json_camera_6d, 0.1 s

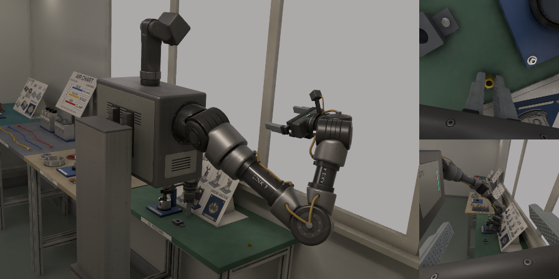R 224 -66 1436, -58 -18 80, 78 -43 46, 110. L -96 339 2173, -6 96 27, 2 -27 96, 13. Base. Camera 920, 6 -96 -26
{"right": {"position": [0.224, -0.066, 1.436], "rotation": [-0.255, -0.887, -0.386, 0.777, -0.425, 0.464], "gripper": 0.110}, "left": {"position": [-0.096, 0.339, 2.173], "rotation": [-0.998, -0.063, -0.002, 0.015, -0.269, 0.963], "gripper": 0.013}, "base": [0.000, 0.000, 0.000]}

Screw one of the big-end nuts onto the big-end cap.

{"right": {"position": [0.223, -0.066, 1.436], "rotation": [-0.255, -0.886, -0.386, 0.777, -0.426, 0.464], "gripper": 0.110}, "left": {"position": [-0.095, 0.324, 2.169], "rotation": [-0.998, -0.063, -0.002, 0.015, -0.269, 0.963], "gripper": 0.000}, "base": [0.000, 0.000, 0.000]}
